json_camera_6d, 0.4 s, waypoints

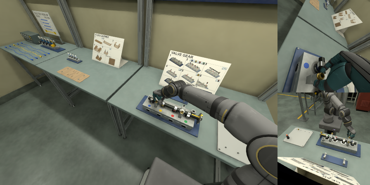R 113 56 639, 2 72 69, -47 -60 64, 11, tips 12 22 104, 13 56 105, 6 37 56. Base. Camera 596, 0 -71 -71
{"arm": {"position": [0.113, 0.056, 0.639], "rotation": [-0.883, 0.339, -0.324, -0.468, -0.605, 0.644], "gripper": 0.011, "thumb": [0.012, 0.022, 0.104], "index": [0.013, 0.056, 0.105], "middle": [0.006, 0.037, 0.056]}, "base": [0.000, 0.000, 0.000]}

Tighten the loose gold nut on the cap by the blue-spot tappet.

{"arm": {"position": [0.115, 0.052, 0.638], "rotation": [-0.058, 0.706, -0.706, -0.998, -0.039, 0.044], "gripper": 0.010, "thumb": [0.013, 0.025, 0.104], "index": [0.013, 0.054, 0.105], "middle": [0.006, 0.037, 0.062]}, "base": [0.000, 0.000, 0.000]}
